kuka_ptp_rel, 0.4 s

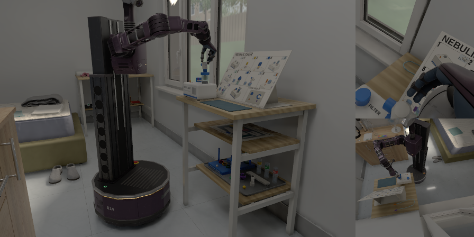R joints 106 23 -96 92 112 -50 18, 482 89 1002, -26 19 -95, 60 80 -1, 32, tips 13 13 105, 20 58 106, 5 58 106, -8 36 47, -18 35 43. Torso joints 570. Base. Camera 828 -1306 1024, -34 91 -25, 94 35 -1

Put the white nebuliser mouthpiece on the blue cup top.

PTP_REL {A1 6.00, A2 -4.26, A3 -4.96, A4 1.66, A5 -8.33, A6 1.73, A7 5.54}
GRIP(39.8)
SET_thumb({thumb_x 0.1, thumb_y 4.5, thumb_z 0.8})
SET_index({index_x 0.0, index_y -0.9, index_z 0.6})
SET_middle({middle_x -0.1, middle_y -1.6, middle_z 0.7})
SET_ring({ring_x 0.1, ring_y -1.8, ring_z 3.2})
SET_little({little_x -0.1, little_y -2.0, little_z 3.1})
SET_torso({t1 1.2})
